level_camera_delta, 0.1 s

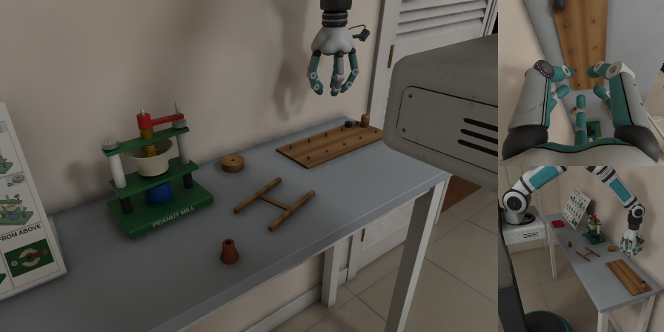R 199 275 883, 0 100 -1, -47 -1 -88, 45, tips 0 -31 147, 29 -9 146, 18 25 146, -18 25 146, -28 -9 146. Base. Camera 1288, -2 49 87, 100 4 0

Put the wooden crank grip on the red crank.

R545520530501514500501t500500500i500500500m500500500r499500500l499500500 B500500500
